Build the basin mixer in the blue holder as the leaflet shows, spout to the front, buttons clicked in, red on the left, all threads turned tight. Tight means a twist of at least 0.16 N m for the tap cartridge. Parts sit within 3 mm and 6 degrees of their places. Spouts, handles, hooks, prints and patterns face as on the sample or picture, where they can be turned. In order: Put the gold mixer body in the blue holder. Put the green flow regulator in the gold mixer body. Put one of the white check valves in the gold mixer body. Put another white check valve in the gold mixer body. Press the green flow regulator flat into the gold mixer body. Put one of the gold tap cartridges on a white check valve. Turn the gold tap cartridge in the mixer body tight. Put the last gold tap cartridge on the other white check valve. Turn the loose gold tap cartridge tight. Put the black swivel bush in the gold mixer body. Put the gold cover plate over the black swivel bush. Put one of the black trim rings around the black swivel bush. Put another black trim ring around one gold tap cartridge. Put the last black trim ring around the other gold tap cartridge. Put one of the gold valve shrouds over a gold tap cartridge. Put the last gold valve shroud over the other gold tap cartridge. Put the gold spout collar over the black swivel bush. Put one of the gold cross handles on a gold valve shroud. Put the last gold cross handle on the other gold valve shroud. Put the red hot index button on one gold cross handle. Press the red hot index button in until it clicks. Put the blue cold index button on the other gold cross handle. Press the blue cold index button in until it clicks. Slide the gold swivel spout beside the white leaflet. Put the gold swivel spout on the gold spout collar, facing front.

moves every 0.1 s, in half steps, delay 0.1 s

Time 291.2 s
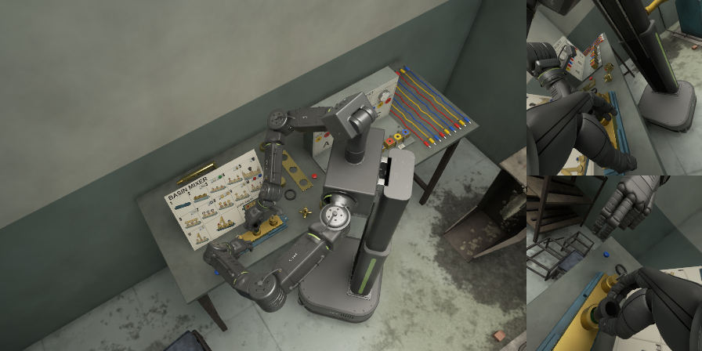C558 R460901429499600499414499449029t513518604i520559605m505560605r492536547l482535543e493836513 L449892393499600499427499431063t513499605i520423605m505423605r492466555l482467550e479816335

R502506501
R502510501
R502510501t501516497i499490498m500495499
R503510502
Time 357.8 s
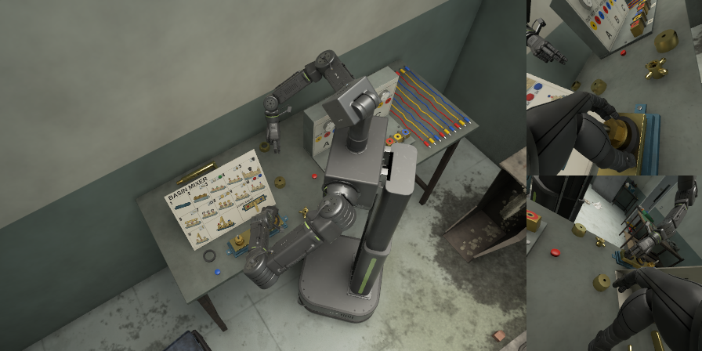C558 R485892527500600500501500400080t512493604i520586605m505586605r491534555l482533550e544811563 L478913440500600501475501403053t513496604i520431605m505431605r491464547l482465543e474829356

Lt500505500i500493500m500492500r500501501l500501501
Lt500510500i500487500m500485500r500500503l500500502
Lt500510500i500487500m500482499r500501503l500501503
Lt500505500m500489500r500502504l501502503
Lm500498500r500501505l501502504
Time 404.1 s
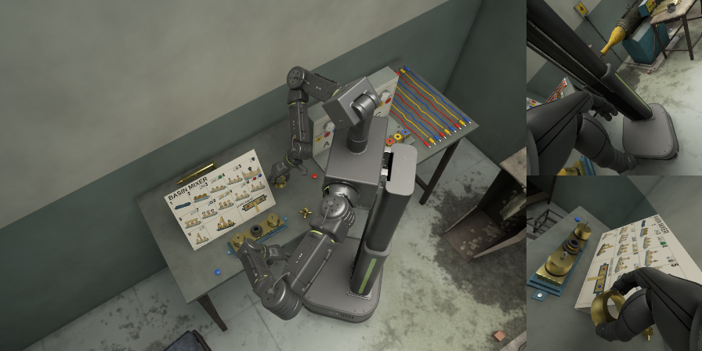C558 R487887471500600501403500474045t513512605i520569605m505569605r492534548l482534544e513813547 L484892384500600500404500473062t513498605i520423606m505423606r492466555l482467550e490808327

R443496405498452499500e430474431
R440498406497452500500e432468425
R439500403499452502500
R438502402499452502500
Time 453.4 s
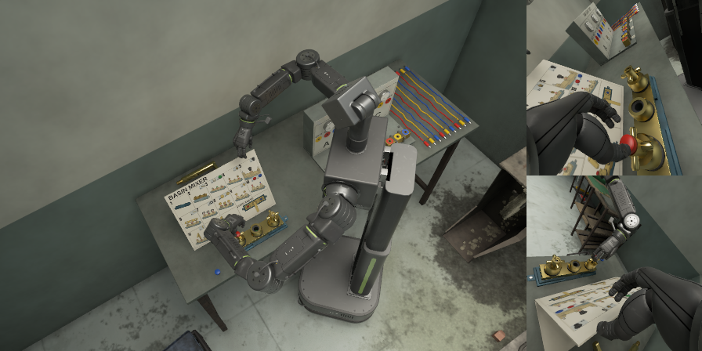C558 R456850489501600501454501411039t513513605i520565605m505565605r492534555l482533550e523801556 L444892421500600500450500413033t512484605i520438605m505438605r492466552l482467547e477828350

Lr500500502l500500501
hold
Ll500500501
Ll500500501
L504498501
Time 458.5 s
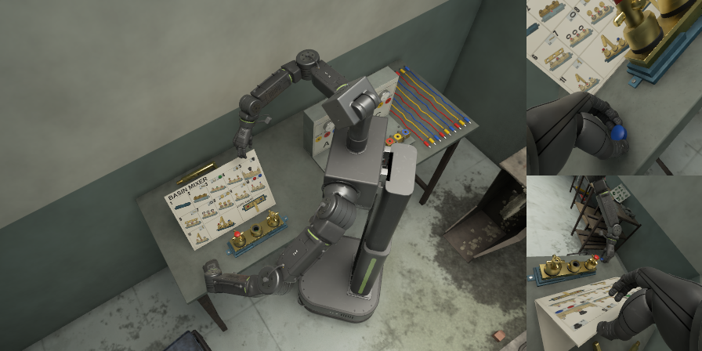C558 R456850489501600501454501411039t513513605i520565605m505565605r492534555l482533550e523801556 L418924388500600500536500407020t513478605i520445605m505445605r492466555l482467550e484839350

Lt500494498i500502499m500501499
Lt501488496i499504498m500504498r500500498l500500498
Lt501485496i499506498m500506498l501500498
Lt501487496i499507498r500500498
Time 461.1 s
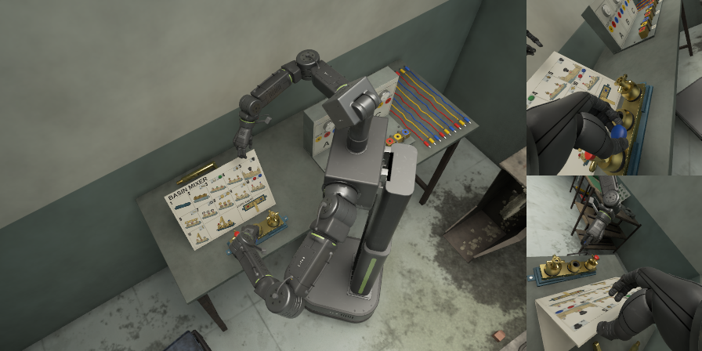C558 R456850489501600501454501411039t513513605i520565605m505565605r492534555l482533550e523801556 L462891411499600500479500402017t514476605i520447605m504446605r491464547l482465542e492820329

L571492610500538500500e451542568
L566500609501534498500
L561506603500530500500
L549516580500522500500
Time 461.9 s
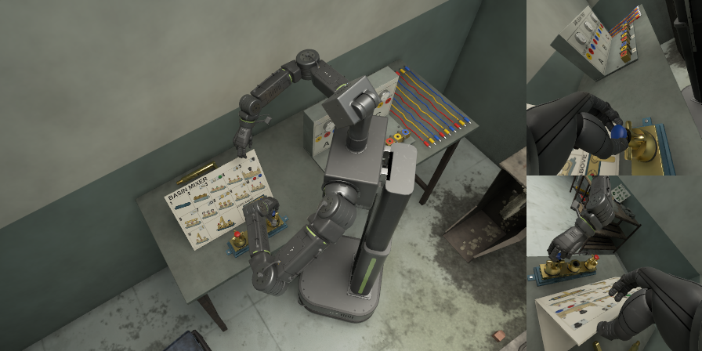C558 R456850489501600501454501411039t513513605i520565605m505565605r492534555l482533550e523801556 L479893439499600499451499413017t513476605i520447605m504446605r491464547l482465542e481833349

hold
L501498498500500500500
Lt500485495i498508497
L502502501t500484494i498509497m501508497
L499506502t501483494
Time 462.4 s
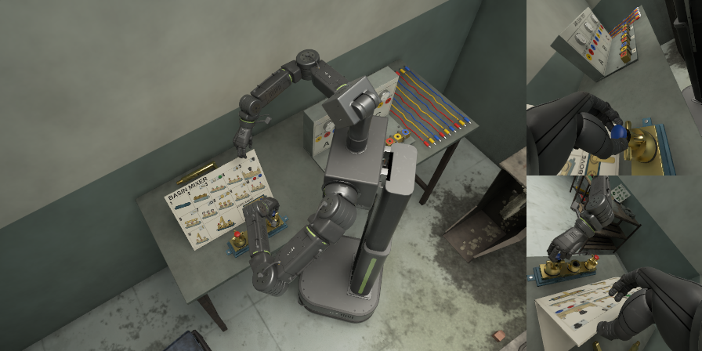C558 R456850489501600501454501411039t513513605i520565605m505565605r492534555l482533550e523801556 L479893439500600500451500413016t513476605i520447605m504446605r491464547l482465542e481833349

L499508502
L500510500
L503510500
L503510500
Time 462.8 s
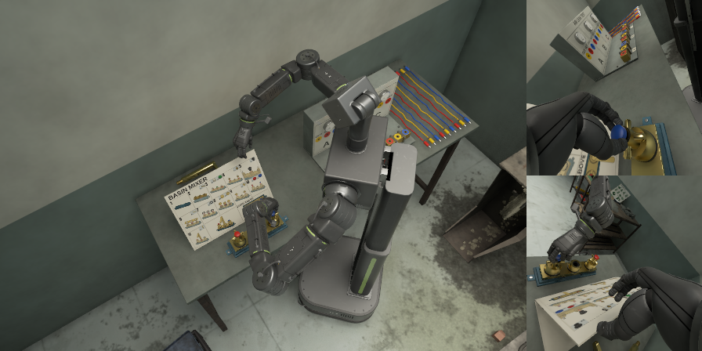C558 R456850489501600501454501411039t513513605i520565605m505565605r492534555l482533550e523801556 L478894439500600500451500413016t513476604i520447605m506446605r491464547l482465542e481834350

hold
hold
L501502498
hold
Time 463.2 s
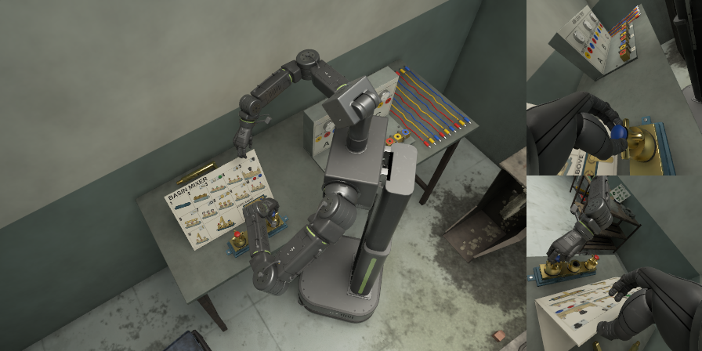C558 R456850489501600501454501411039t513513605i520565605m505565605r492534555l482533550e523801556 L479895439500600500451500413016t513476604i520447605m506446605r491464547l482465542e481834350

hold
Lt501487496i499507498m499506498
L501500498t500496499i500502499m500502499
Lt500501500i500499500m500499500
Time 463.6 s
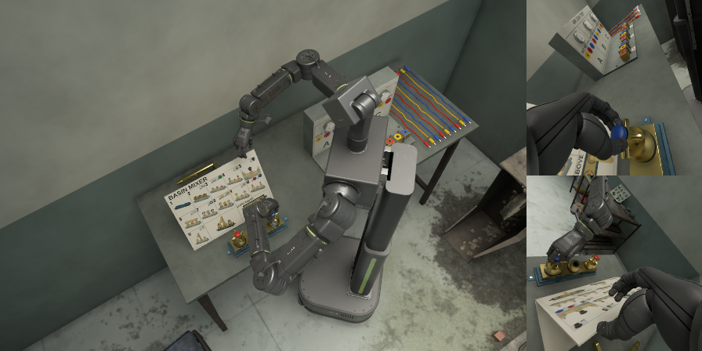C558 R456850489501600501454501411039t513513605i520565605m505565605r492534555l482533550e523801556 L479896439500600500451500413016t513476604i520447605m506446605r491464547l482465542e481834350

Lt500501500i500498500
Lt500501500i500498500m500498500
Lt500502500i500497500m500497500
Lt500505500i500494500m500494500r500501501l500501501
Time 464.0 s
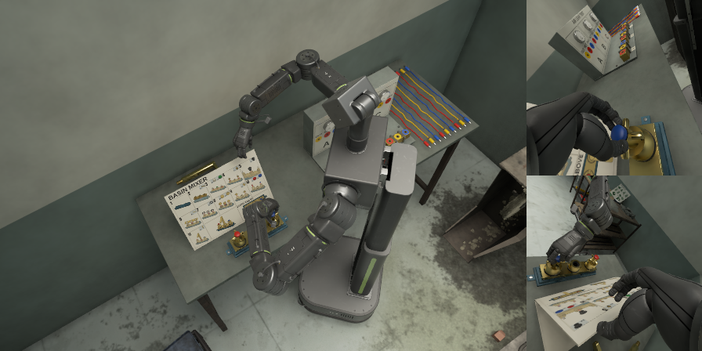C558 R456850489501600501454501411039t513513605i520565605m505565605r492534555l482533550e523801556 L478896439500600500451500413021t512478604i520445605m506444605r491464547l482465542e481834350

Lt500505500i500494500
Lr500502505l500501503
Lr500501504l501502504
Ll501501505
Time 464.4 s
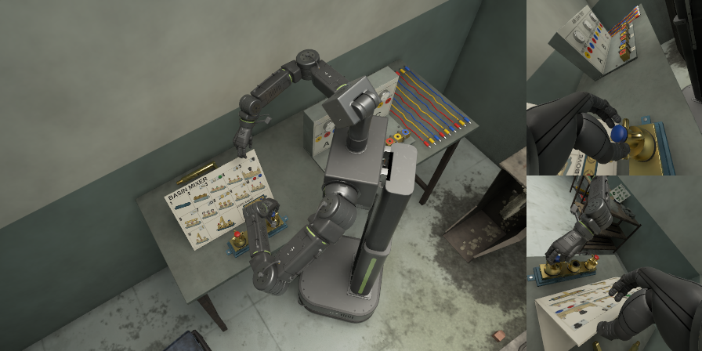C558 R456850489501600501454501411039t513513605i520565605m505565605r492534555l482533550e523801556 L479896439500600500451500413030t512482604i520439605m506439605r491465548l481466543e481834350

Lr500500504
L503496500r500501504l500500503
L503488500r500501503
L502478501
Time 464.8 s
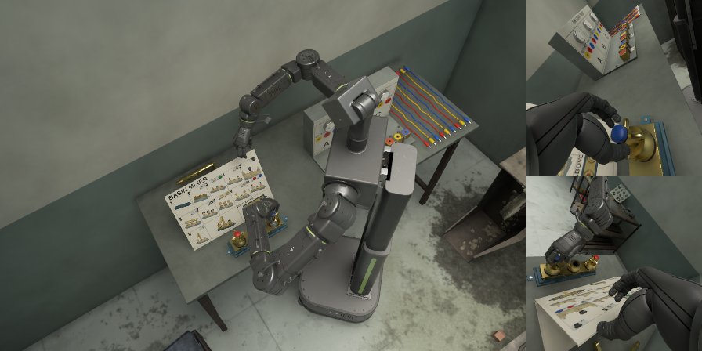C558 R456850489501600501454501411039t513513605i520565605m505565605r492534555l482533550e523801556 L479896439500600500451500413032t512483604i520438605m506438605r491466554l482467549e481834350

L507476511498500499500
L512480520
L517488527
L517494527
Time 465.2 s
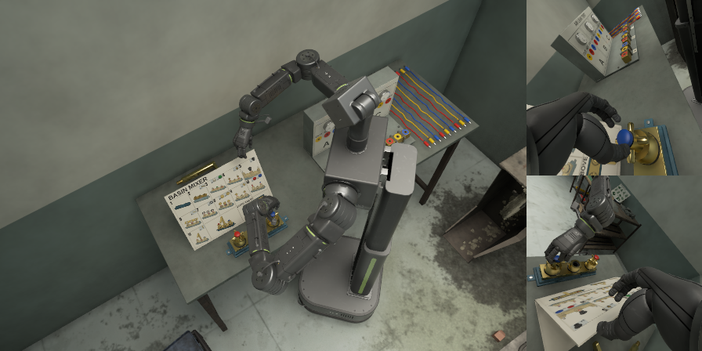C558 R456850489501600501454501411039t513513605i520565605m505565605r492534555l482533550e523801556 L479893440500600500451500413032t512483604i520438605m506438605r491467555l482467550e480834351

L513498518
hold
hold
hold
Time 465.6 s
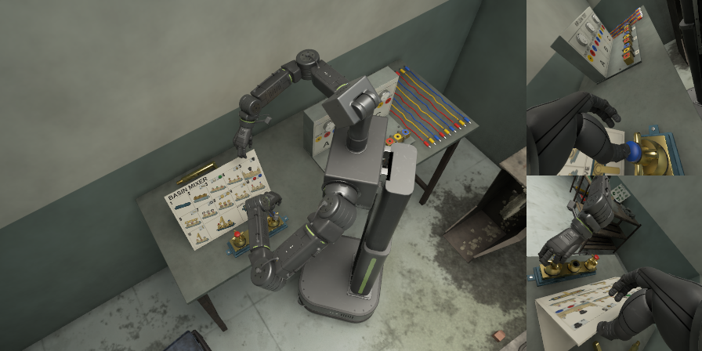C558 R456850489501600501454501411039t513513605i520565605m505565605r492534555l482533550e523801556 L481892445500600499451500413032t512483604i520438605m506438605r491467555l482467550e479835354

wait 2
L502504501
L502506501502500501500
L502510501
L503510500
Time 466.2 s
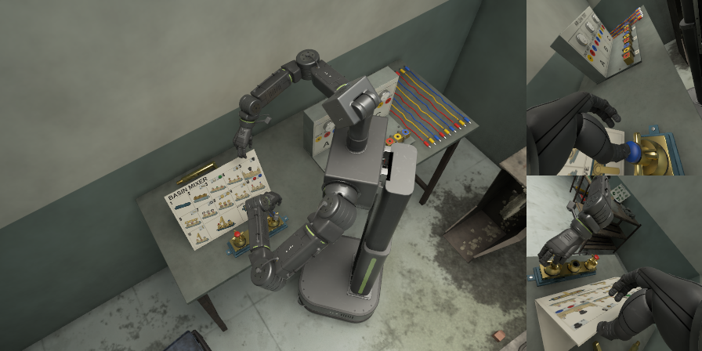C558 R456850489501600501454501411039t513513605i520565605m505565605r492534555l482533550e523801556 L481892445500600500451500413032t512483604i520438605m506438605r491467555l482467550e479835354

L503512500
L501516498
L501520498
L501522498
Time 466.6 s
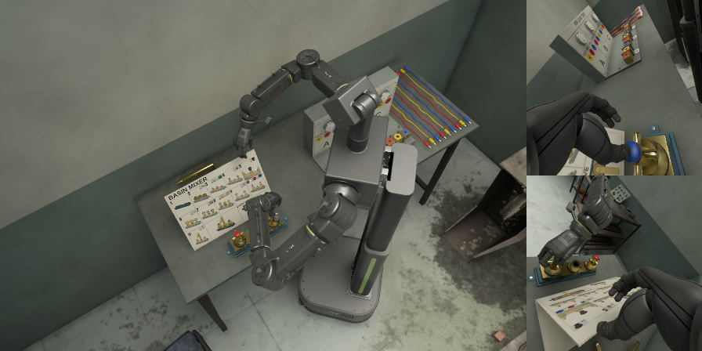C558 R456850489501600501454501411039t513513605i520565605m505565605r492534555l482533550e523801556 L481893445499600500451499413033t512484604i520438605m506438605r491467555l482467550e479836354

L501522498
hold
L502522497
Lt500499501
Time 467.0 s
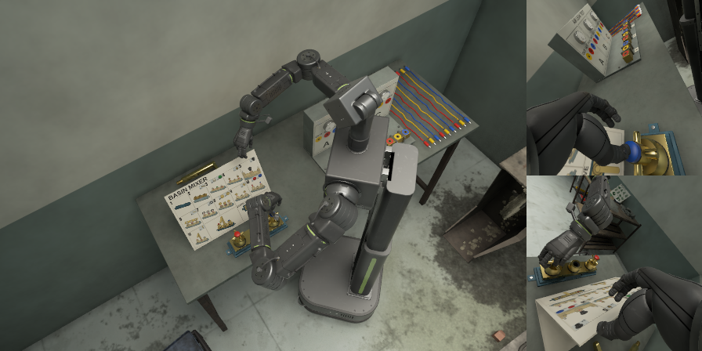C558 R456850489501600501454501411039t513513605i520565605m505565605r492534555l482533550e522801556 L481893445499600499451498413033t513484604i520438605m506438605r491467555l482467550e479836355

Lt500499502
R497498500t500502500i500498500m500499500 L502520497t500504502i500495501m500495501
R487498513502504501500t500507499i500497500m500497499 L502512497t500510502i500491501m500491501
R473498527502506501500t500501500i500498500m500499500 L502504497t500511501i500492500
R453498547503512502500 L501486496t500512501
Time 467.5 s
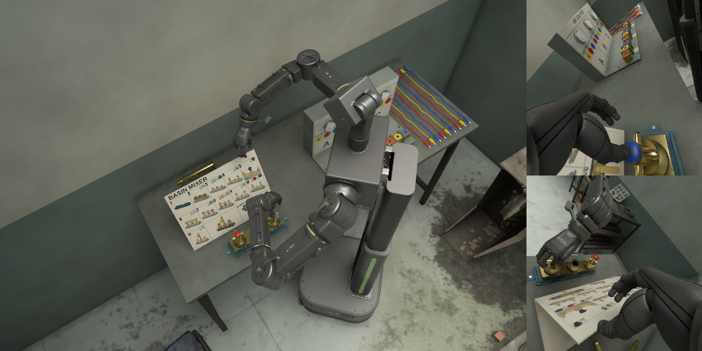C558 R455850490500600501453501412034t513517604i520563605m505563605r492534555l482533550e522801556 L481893445499600499451498413040t513485605i520432606m506432606r491467555l482467550e479836355

R438498561506518502500e491492495 L499464494t500513500
R428500571507522503500t500499500e482488491 L501432493504496498500t500508499
R424504572509526505500 L502410491503490500500t500499499e486460479
R421516570509528507500 L503396490501484498500t500496499
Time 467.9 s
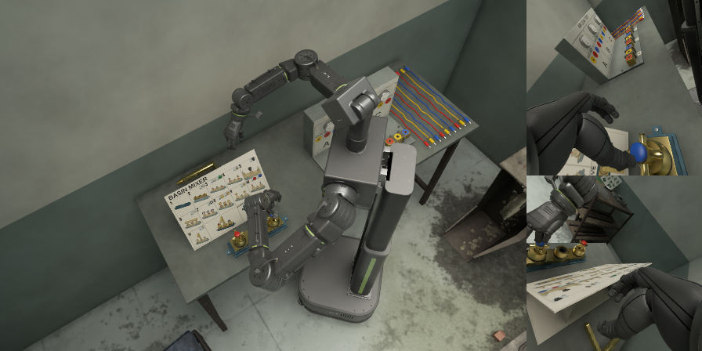C558 R444850501500600504444503417036t512515605i520563605m506564605r492534555l482533550e521800555 L481886445500600500452500412054t512497605i520430605m506430606r491467555l482467550e478834353

R419528566509528507500 L502392488501482498500
R419548553511528506500 L498394486501482498500t500498500
R420564536511530506500 L497398485501482498500t500499500
R428580517511530506500 L500410484500486497500
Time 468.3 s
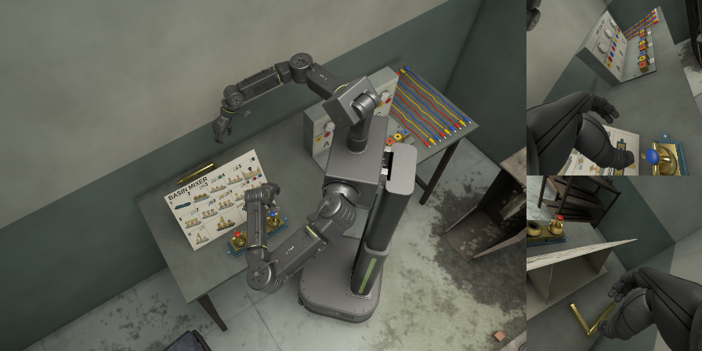C558 R431854511498600508433505426036t513515604i520563605m506564605r492534555l482533550e516801551 L481870443500600501460501408050t513493604i520430605m506430606r491467555l482467550e477826349

R436592503509530507500 L500430487500488497500
R447600493509526507500 L502456491
R456604491509524507500
R466606488508520506500
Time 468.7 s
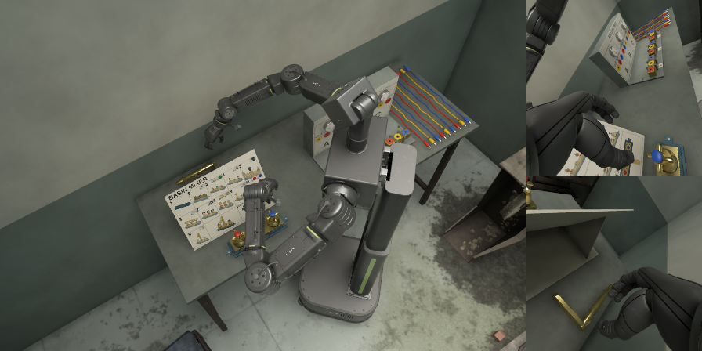C558 R418871513497599514420507441036t513515604i520563605m506564605r492534555l482533550e508808543 L480856441501600501468501405050t513492604i520430605m506429606r491467555l482467550e476821346

R475604490506518505500
R485590490e477546448
R493570492e483536458
R499542494
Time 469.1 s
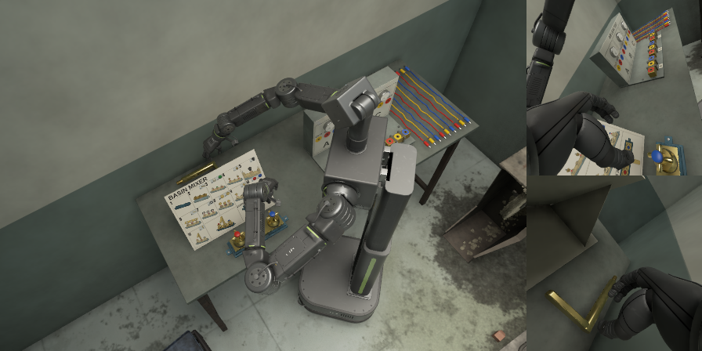C558 R414888512497598518414507449036t513515604i520563605m506564605r492534555l482533550e503816534 L480856441501600501468501405050t513492604i520430605m506429606r491467555l482467550e476820346

hold
hold
R503498500502500501500
hold
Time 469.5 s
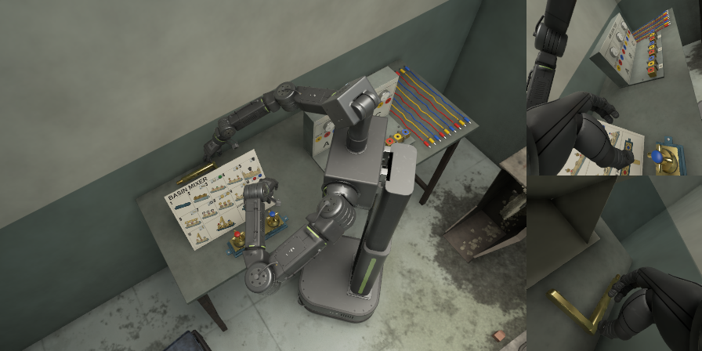C558 R413892512497598518414506449036t513515604i520563605m506564605r492534555l482533550e502819531 L480856441501600501468501405050t513492604i520430605m506429606r491467555l482467550e476820346

hold
R504498498
Re491488495
R504498498e485472493
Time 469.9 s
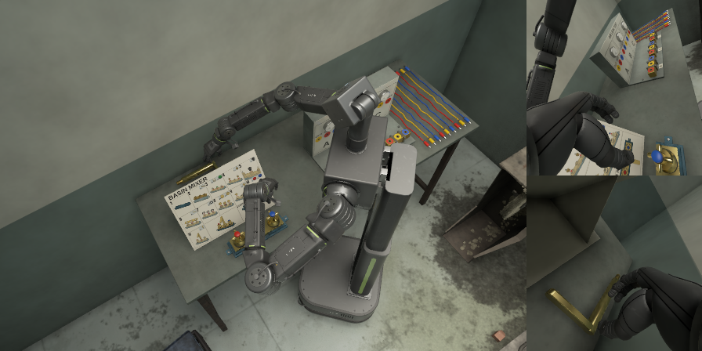C558 R413892512496598518414506449036t513515604i520563605m506564605r492534555l482533550e501819531 L480856441501600501468501405050t513492604i520430605m506429606r491467555l482467550e476820346

Re478462490
Re477460487
R503498500e480462484
Re481468482
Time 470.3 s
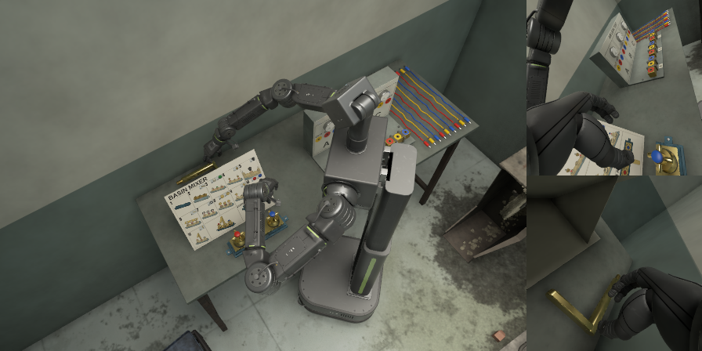C558 R413892511496598518414506449036t513515604i520563605m506564605r492534555l482533550e499813530 L480856441501600501468501405050t513492604i520430605m506429606r491467555l482467550e476820346

hold
hold
hold
hold
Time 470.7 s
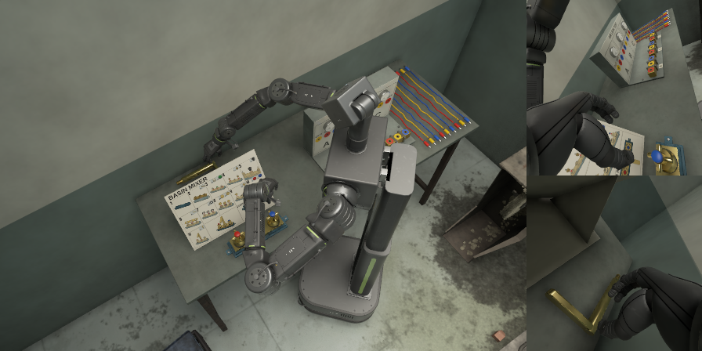C558 R413892511496598518414506449036t513515604i520563605m506564605r492534555l482533550e497809529 L480856441501600501468501405050t513492604i520430605m506429606r491467555l482467550e476820346

R503500500 L503502500
R503510500e498514496 L503512500e500512500
R504528498e498532496 L503528500e500528500
R504546498e499550494 L503548500e500544500
R503558500e499562494 L502558501e503552500
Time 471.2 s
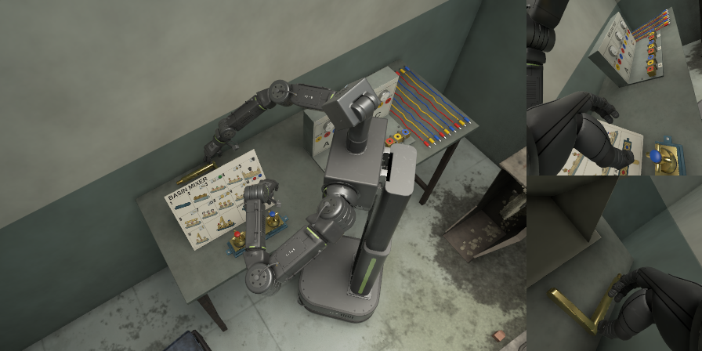C558 R413895511496598518414506449036t513515604i520563605m506564605r492534555l482533550e496810528 L480859441501600501468501405050t513492604i520430605m506429606r491467555l482467550e476822346

R503556500e499560494 L502556501e500552500
R503552500e500558497 L503552500e500552500
R504550501e498556499 L503550500e500552500
R504546501e500554500 L503548500e500552500
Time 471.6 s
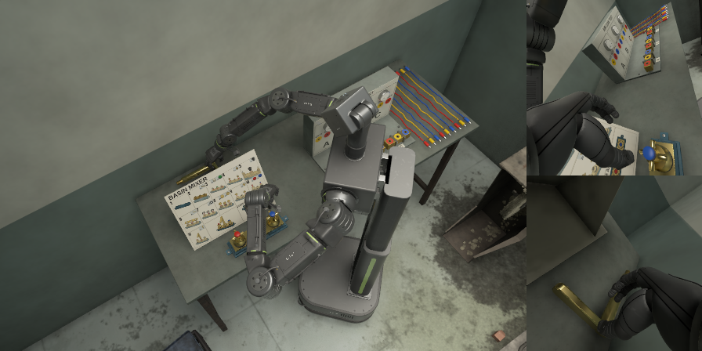C558 R413904511496598518414506449036t513515604i520563605m506564605r492534555l482533550e496820528 L480868441501600501468501405050t513492604i520430605m506429606r491467555l482467550e476831346

R506546499e498552499 L503546500e499550502
R504538498e499544502 L503538500e497546500
R504524498e499530502 L503524500e497534500
Le497518500
